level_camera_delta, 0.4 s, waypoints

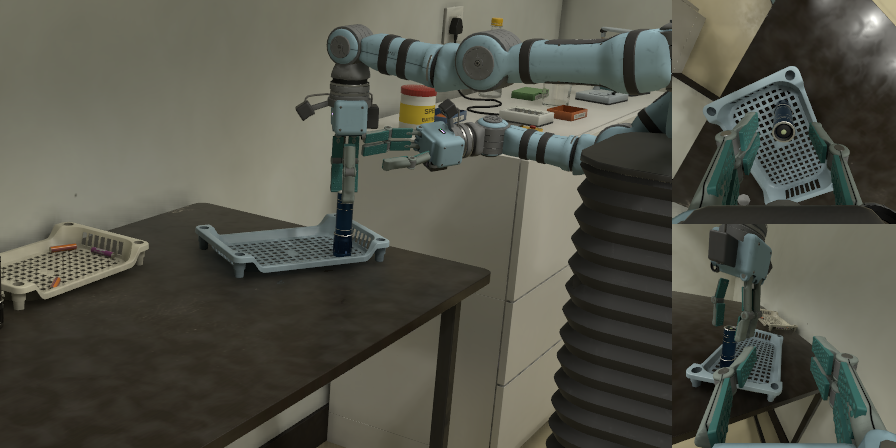R 105 431 1919, -89 9 -45, -46 -26 85, 65. L 44 457 1771, 3 100 -1, 8 -2 -100, 60. Camera 1314, 2 28 96, 100 -6 0

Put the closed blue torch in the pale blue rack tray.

R500501500500500500500 L499475500500500500500
